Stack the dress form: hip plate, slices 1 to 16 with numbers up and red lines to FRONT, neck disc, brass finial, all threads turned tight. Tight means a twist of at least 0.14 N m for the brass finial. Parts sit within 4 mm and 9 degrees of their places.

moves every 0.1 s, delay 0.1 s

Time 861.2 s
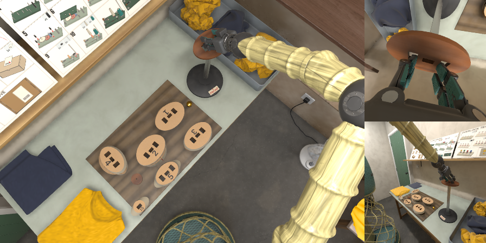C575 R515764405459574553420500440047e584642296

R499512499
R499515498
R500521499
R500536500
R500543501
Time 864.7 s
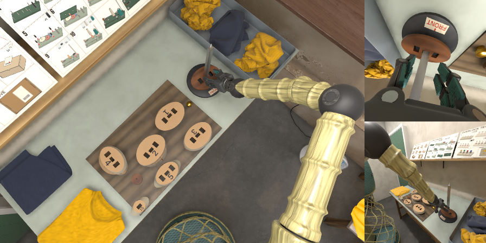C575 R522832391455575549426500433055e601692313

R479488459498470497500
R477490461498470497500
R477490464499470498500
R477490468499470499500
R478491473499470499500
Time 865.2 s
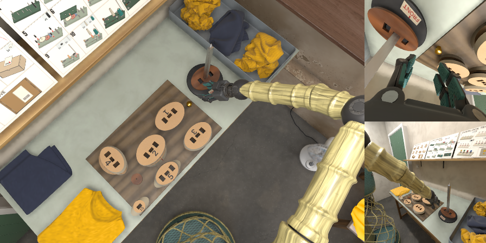C575 R512824369440578519470501405055e616696306

R478492479499470499500
R478493482499470499500
R479494484500470500500
R480494485500470500500
R480495487499470500500
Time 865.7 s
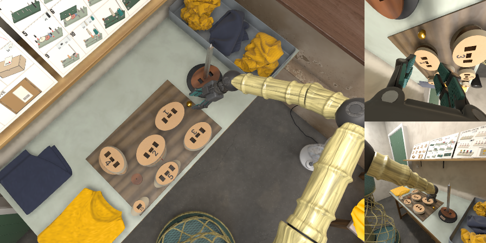C575 R501820357440579484526500403055e615705308

R480495490499471500500
R481496491499471500500
R483495491500471500500
R483495492500471500500
R483495493499471500500
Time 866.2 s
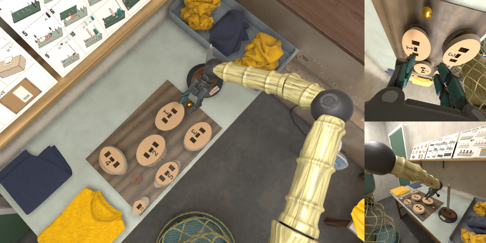C575 R492818352457578454573500432055e598708316

R483496494499471500500
R484497495499471500500
R484497495499471500500
R483498495499471499500
R483499495500470499500
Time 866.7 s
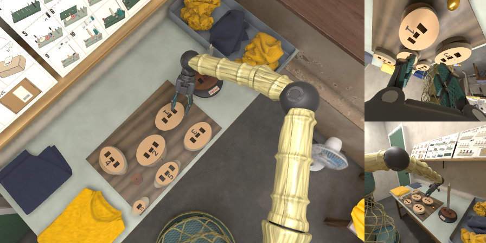C575 R483815349487576437598501480055e574710323

R483501496500470499500e454504504
R485504496500471499500e455506503
R486507496500471499500e455505501
R487512497500471499500e455508500
R488517498500471499500e459510498
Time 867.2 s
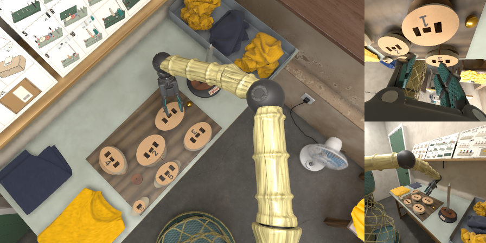C575 R476816347519575437595501530055e549712325

R491522499500473499500
R495529499500477499500
R498529499501484499500
R500524500
R500516500501498500500
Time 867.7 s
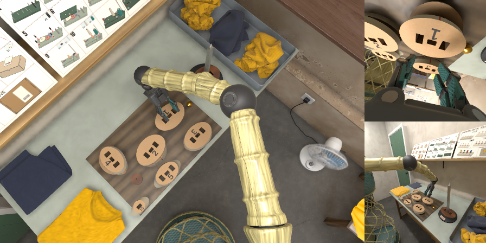C575 R471829346548574453569501572055e531719324

hold
R500501500
hold
hold
R500507500
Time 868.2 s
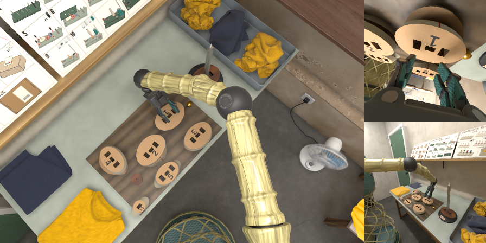C575 R471834346549574455568500574055e529722323

R501515500e499512499
R501518499500499500500e498515499
R500517499
R499514499
R500512499
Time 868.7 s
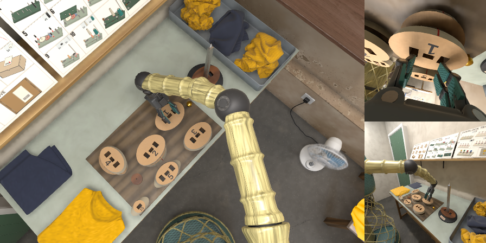C575 R471841346549574455567500574055e527727323

hold
R499501500
hold
hold
R500500499500500500460
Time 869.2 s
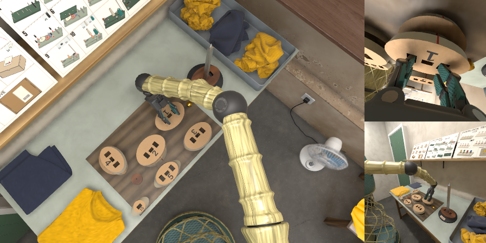C575 R471844346549574455567500574055e526729322

R500500500500500500460
R500500500500500500460
R500500500500500500490
R500499500500500500490
R500493500500500500490
R500484499
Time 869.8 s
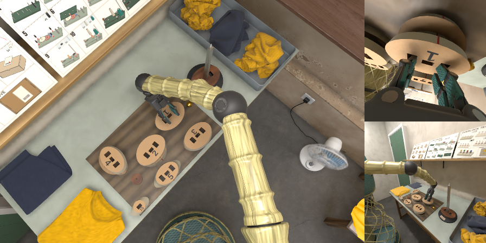C575 R471844346549574455567500574047e526729322

R499473499
R499464500500502500500e512478503
R500455501500510500500e521475504
R502451501499519500500
R503456503499524500500
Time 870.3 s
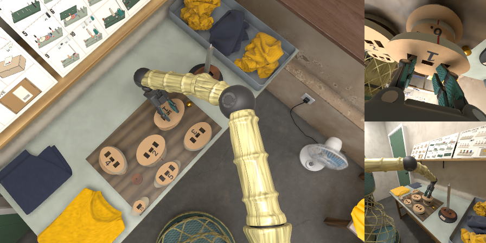C575 R471828346547575453571500570047e532718324

R503465504499527500500
R502470504499528500500
R503472505499528501500
R504473506499528501500e538491500
R505473507499529501500e541490498
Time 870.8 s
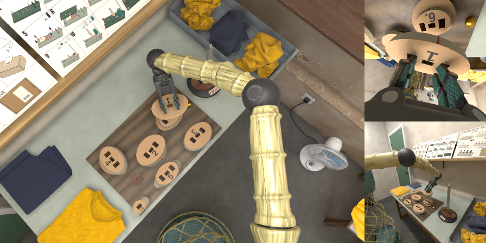C575 R472810348522575438594500533047e549708325

R506473508499528500500e542490496
R507473509499528500500e541488495
R507474509499528501500
R506474509500528501500
R506474510500528501500
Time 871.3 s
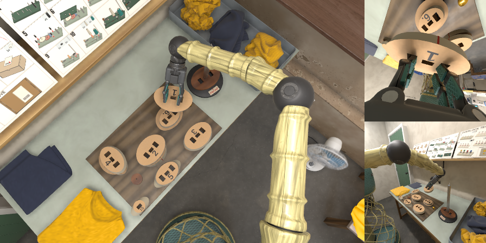C575 R475794353484574435597500476047e572701323

R507473511499528501500
R508474511499528501500
R507474510500527500500
R507474510500527500500
R508475511500527500500
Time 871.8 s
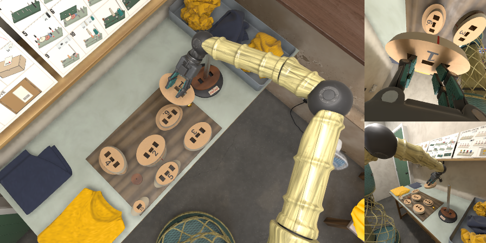C575 R479781359454574452572500431047e593692316

R510476513500527501500e535488482
R510476514500527501500
R511478515500527501500
R511479515500527500500
R512481516500527500500
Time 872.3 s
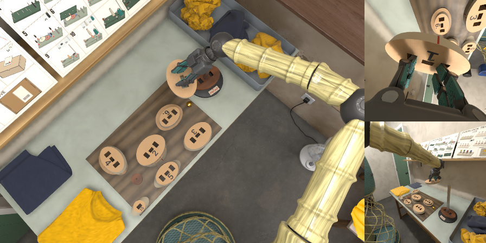C575 R484769365437574478533500406047e610684306

R513482517500527500500
R516484519500527500500
R516486520500527500500
R515488520500527500500
R515490520500527499500
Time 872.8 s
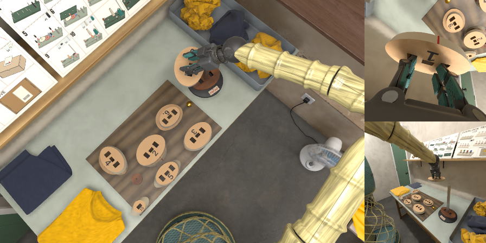C575 R493759377434574515476499403047e615668297

R516492520500527499500
R517494522500527499500
R522496528500527499500
R527498533500525499500
R528499534500517499500
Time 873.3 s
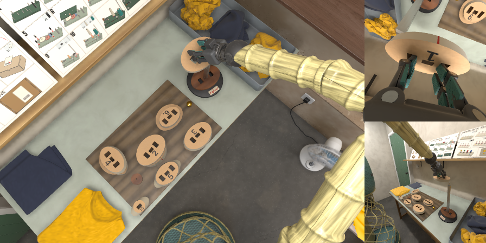C575 R502756388448574543435499424047e593640291

R525501531500508499500
R519505523500503499500
R512507514
R504504505
R499500500
